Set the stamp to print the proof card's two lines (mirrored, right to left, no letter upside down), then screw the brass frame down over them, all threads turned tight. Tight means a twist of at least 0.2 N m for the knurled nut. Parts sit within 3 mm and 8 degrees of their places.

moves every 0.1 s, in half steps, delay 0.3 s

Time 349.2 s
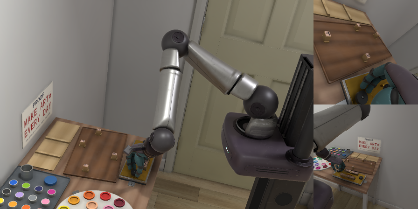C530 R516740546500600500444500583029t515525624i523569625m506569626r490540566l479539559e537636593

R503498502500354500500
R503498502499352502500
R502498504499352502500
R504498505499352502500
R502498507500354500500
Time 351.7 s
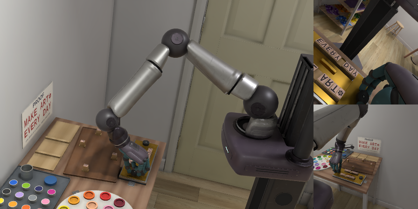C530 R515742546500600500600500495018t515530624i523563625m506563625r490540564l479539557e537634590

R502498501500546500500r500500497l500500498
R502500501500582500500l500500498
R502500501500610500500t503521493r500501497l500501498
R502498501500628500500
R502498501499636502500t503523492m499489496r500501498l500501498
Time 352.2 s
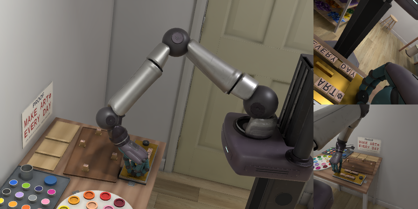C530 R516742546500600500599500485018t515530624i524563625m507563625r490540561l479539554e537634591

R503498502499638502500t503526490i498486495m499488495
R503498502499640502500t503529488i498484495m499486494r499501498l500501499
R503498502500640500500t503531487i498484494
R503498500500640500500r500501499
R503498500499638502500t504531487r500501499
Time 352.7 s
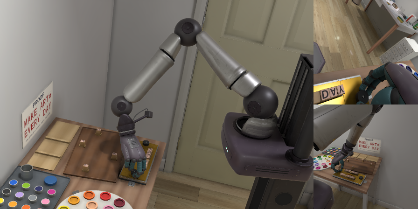C530 R516742546500600500546501411018t516530624i523563625m506562625r490541557l478541551e548629606

R503498500499638502500
R504498501499638502500
R503498500500640500500e500502500
R504498498502638501500
R504498498502638501500
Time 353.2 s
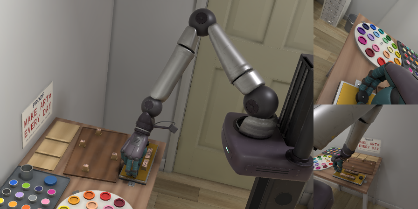C530 R516742546500600500451500413017t515530624i524562625m506562625r490543556l478542551e560621614

R504498498502638501500
R504498498502638501500e418552440
R504498498503638500500
R502498497503638500500e416562423
R502498497503638500500
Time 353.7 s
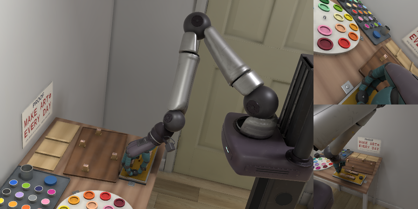C530 R516742546500600499400500493017t515530624i524562625m506562625r490543556l478542551e555624611

R502498497503638500500e435566430
R502498497503638500500
R501498496501638498500e460564457
R501498496500638500500
R502498497500634500500
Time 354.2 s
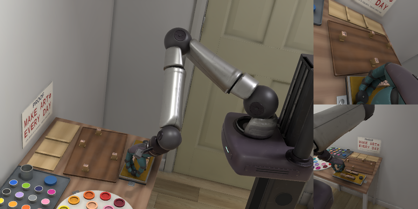C530 R516742546500600500438500579017t515530624i524562625m506562625r490543556l478542551e539636597

R501498498500614500500e486546492
R501498498500592500500t506531487m499486493e492522494
R501498498500574500500t505524491i497488496m500489495r500501500e496502492
R501498498500564500500t505521492i498489496m500490495
R501498498500562500500t504523492i498488496
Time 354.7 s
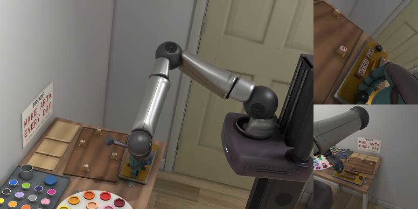C530 R516742546500600500518500598017t515530624i524563625m506562625r490543556l478542551e533647591

R500498500500562500500t504526490i498486495m499487494
R500498500498562499500t505529488i497484494m499485493
R502498501500562500500t506531487m499484493
R503498500499562502500i497484494
R504498498499562502500m499483492
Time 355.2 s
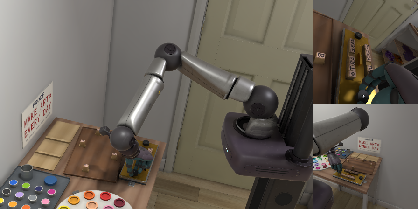C530 R516742546500600501565499576018t514530624i524563625m506563625r490543556l478542551e533648591

R502498497497562500500
R502498497498558499500
R502498497498542499500
R504498495500524500500
Rt510531487i497487495
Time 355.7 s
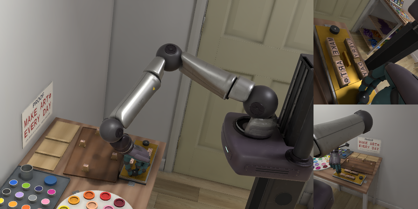C530 R515742546500600501591500541017t513530624i524561625m506564625r490543556l478542551e534650596

hold
hold
R504498495499520502500
R504498495499536502500
R502498494499534502500t511531487m499482491
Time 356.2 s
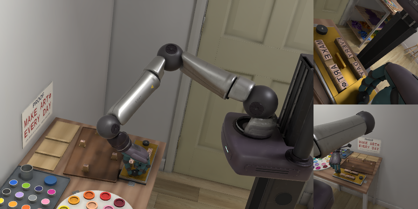C530 R515742546500600501596499528017t512530624i524560624m506564625r490543556l478542551e535651598

R502498494497522500500
hold
R502498494
hold
hold
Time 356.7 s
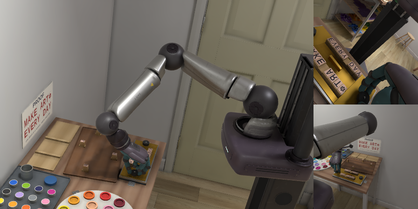C530 R515742547500600501599500512017t513531624i524560624m506564625r490543556l478542551e537652601

R501498498500500500500
hold
Rt512531487m499481491
hold
R503498500
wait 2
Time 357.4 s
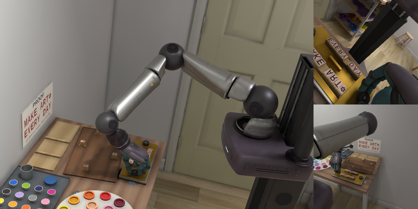C530 R515742547501600501599499511016t515531624i524560624m507564625r490543556l478542551e537652601

hold
R503498500500500500500
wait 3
Rt508525490i498491497m499484493
R502498497t503510497i499497499m499494498
R502496494499502502500t500499500i500501500m500501500
R502496491t500497500i500503500m500503500
Rt501496500i500504500m500504500
Rt500494500i500506500m500505500r500500503l501498502
Rt500496500i499507500m500503500r500498506l501498505
Ri499506500r500499503l500499504
Ri500502501m500499500r500498505l500499502
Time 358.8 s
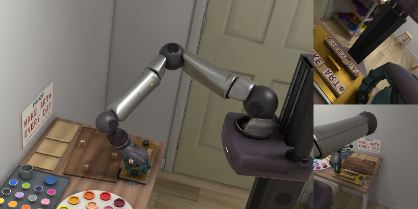C530 R516741546501600500599499510022t516528624i524563625m507567625r490543556l478542551e537652601

Rr500499504l500500502
Ri500498500r500499504
R502498501
R502494501r500500502l500500502
R502480501
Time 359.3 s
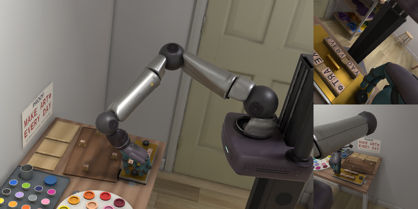C530 R515741546500600500599500510032t515523624i524571626m507570626r490541563l478539556e537652601

R502462501
R502434501l501500501
R502412501
R502404501
R503408500
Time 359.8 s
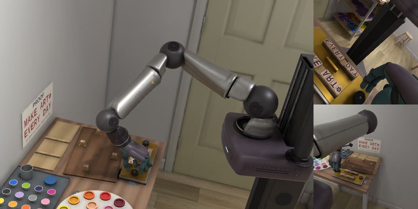C530 R515738546500600500599500511031t515523624i523569625m507570626r490541566l478539559e537650601

R503432500
R503458500
hold
hold
hold
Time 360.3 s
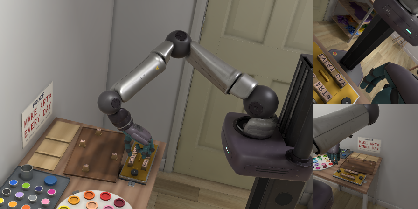C530 R516721546500600500599500511031t515523624i523569625m507570626r490541566l479539559e541640602

hold
hold
hold
hold
hold
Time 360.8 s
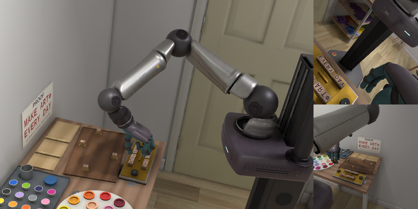C530 R516720546500600500599500510031t515523624i523569625m507570626r490541566l479539559e541639602

hold
hold
hold
hold
hold
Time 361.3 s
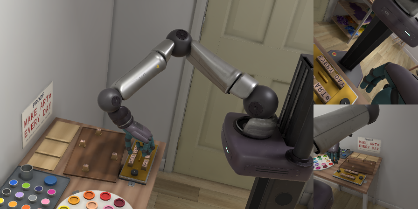C530 R516720546500600500599500510031t515523624i523569625m507570626r490541566l479539559e541639602

done
